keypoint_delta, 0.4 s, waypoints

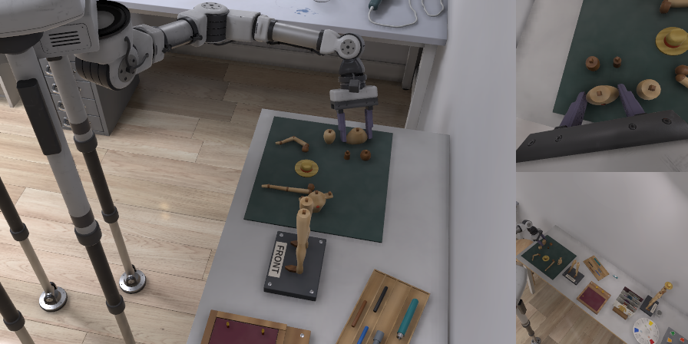R 241 1076 1104, 10 81 -58, -99 0 -16, 56. Base. Camera 1098, -1 74 67, 100 1 0

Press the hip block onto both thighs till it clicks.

R493460488494502502514502502 B500500500
